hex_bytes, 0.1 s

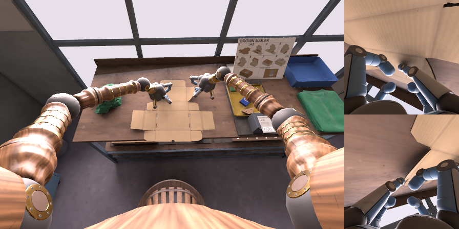R 182 857 747, -40 85 35, -78 -52 36, 15, tips 0 0 179, 34 0 132, 0 34 132, -35 0 132. L -47 892 700, 43 83 35, -65 56 -52, 13, tips 0 -1 178, 34 0 132, 0 -34 132, -34 0 132. Base. Head -2 59. Camera 908, 0 86 52, 100 0 0

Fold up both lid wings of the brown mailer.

7F67DE7F07DB80A824EC680080080080080080080080080080080080080C75D74780C82B835C70800800800800800800800800800800800800800800800800800
